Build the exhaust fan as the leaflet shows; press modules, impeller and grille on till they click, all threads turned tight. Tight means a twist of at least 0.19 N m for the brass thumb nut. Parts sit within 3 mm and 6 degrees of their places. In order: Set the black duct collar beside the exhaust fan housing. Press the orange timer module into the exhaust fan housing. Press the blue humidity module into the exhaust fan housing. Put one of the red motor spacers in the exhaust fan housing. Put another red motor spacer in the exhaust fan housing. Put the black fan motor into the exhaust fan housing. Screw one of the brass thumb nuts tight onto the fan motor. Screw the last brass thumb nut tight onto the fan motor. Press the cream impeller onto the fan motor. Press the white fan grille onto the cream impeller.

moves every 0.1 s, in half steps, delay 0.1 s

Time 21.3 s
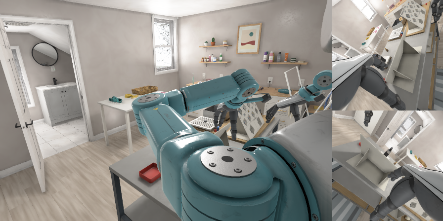C519 R623582433500600500425500567096t515488623i521606624m504606625e691546367 L555576407500600500523500403096t515512623i521394624m504394625e493540356

B518447545
B517450543
B516453540
B515456537
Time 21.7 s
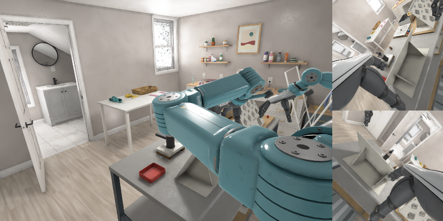C519 R623582450500600500417500556096t515488623i521606624m504606625e700546394 L560576416500600500535500406096t515512623i521394624m504394625e505540357

B514458535
B512462533
B511465530
B510469526
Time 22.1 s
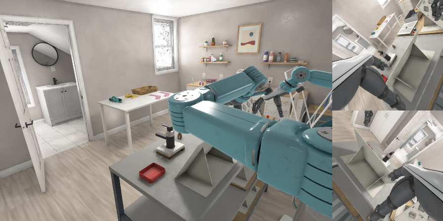C519 R622582464500600500412500547096t515488623i521606624m504606625e704546416 L563576422500600500545500411096t515512623i521394624m504394625e514540359

B509472523
B508476520
B506479517
B505483514
